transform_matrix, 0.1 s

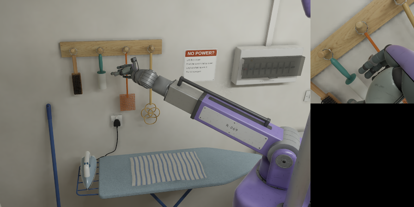R 818 121 1337, 91 36 -21, 37 -93 5, 50, tips 15 15 122, 21 80 123, 4 80 123, -13 80 119, -28 82 106. Camera -124 971 1765, 58 -70 -43, -77 -64 1
matrix: 0.183 0.375 0.909 0.818 0.122 -0.926 0.357 0.121 0.976 0.046 -0.215 1.337; gripper: 0.050; thumb: 0.015 0.015 0.122; index: 0.021 0.080 0.123; middle: 0.004 0.080 0.123; ring: -0.013 0.080 0.119; little: -0.028 0.082 0.106

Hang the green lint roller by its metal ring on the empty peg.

matrix: 0.184 0.376 0.908 0.816 0.122 -0.925 0.359 0.122 0.975 0.045 -0.216 1.336; index: 0.021 0.080 0.124; little: -0.028 0.082 0.107
